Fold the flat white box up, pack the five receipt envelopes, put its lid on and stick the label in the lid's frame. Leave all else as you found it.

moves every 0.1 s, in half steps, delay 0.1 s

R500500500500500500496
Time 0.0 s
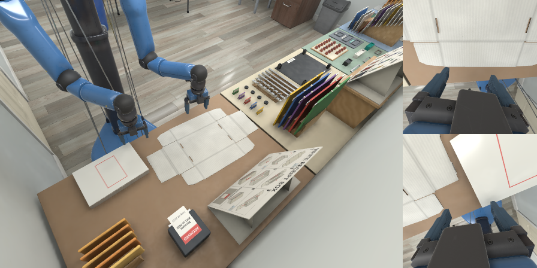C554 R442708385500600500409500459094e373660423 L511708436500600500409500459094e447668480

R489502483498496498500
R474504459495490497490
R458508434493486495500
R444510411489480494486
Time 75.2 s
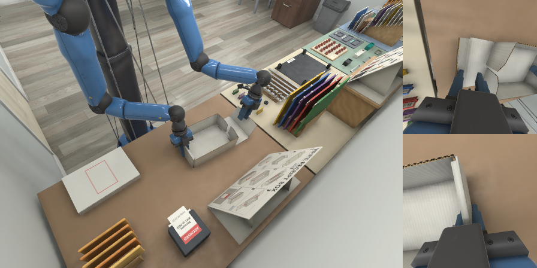C554 R500725378518594473416501445014e410668402 L574710428478595478419470450030e515659473

L510506502
hold
hold
L502480498503502508516
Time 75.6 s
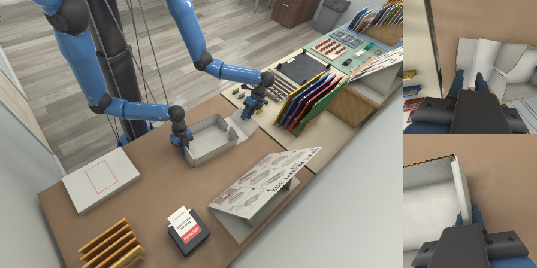C554 R500725378519594473416501445014e410668402 L576712429478595480419471449030e516659473

L506462499506502513500
L519470507503500510500
L526496512499500506470
L513526506500500502500
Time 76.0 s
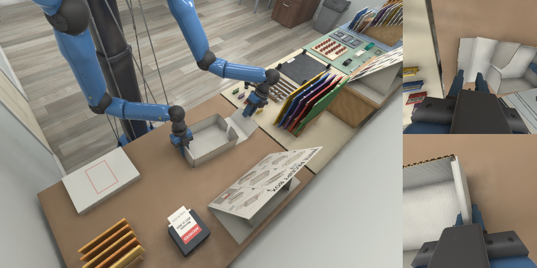C554 R500725378519594473416501445014e410668402 L578706431472594482421467449037e522656471

L495546495502500498500
L475546481503500495500
L466532473507500491500
L470518478512500484500
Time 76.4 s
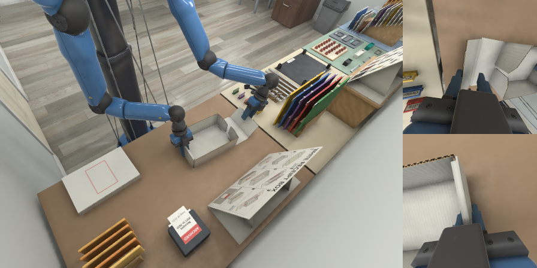C554 R500725378518594473416501445014e410668402 L577713430473595483420468449030e519657471

L482506487515500478500
L486508490517500475500
L486508490513502480500
L491510493506502489500
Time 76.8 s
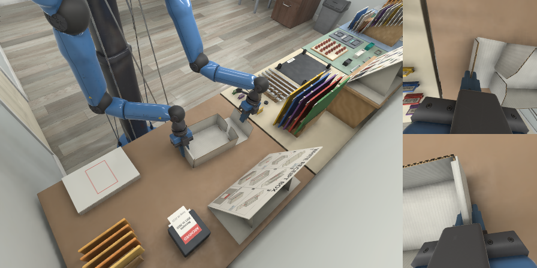C554 R500725378518594473416501445014e410668402 L572714427491599494417490445002e508661470

hold
hold
hold
L491492493505502493500
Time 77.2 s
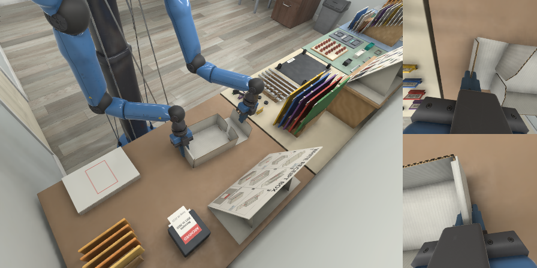C554 R500725378518594473416501445014e410668402 L571714426495600497416494445002e507662470

L484472488511502482500
L475458481515502478500
L470456478515502478500
L464454473515502480500
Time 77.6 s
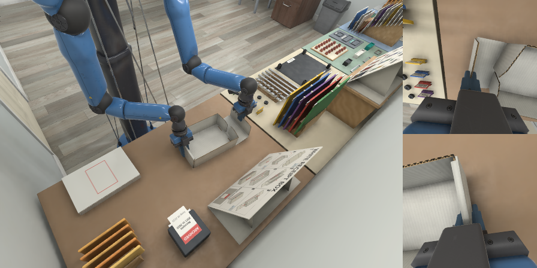C554 R500725378518594473416500445014e410668402 L567706424514599509418516446002e501664469

L455456470513502480500
L449460467513502480500
L446468464511502482500
L446478464510502486500
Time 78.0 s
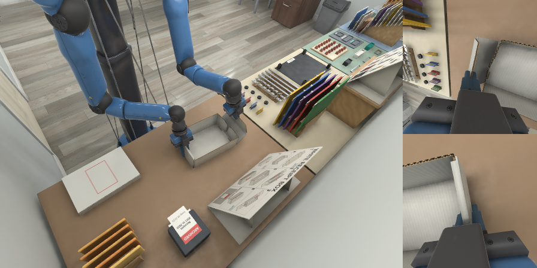C554 R500725378518595473416501445014e410668402 L558696417531593521423538449002e494664467

L448486465508504489500
L453494469507504491500
L462500473505502493500
L477502483502502498500
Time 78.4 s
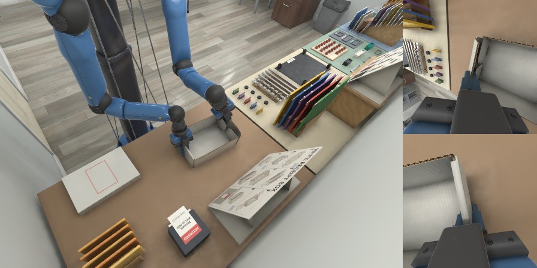C554 R500725378519595473417501445014e410668402 L548693411541587527427549452002e491664464

hold
hold
L500504500
L500504500498504502514
L502504500
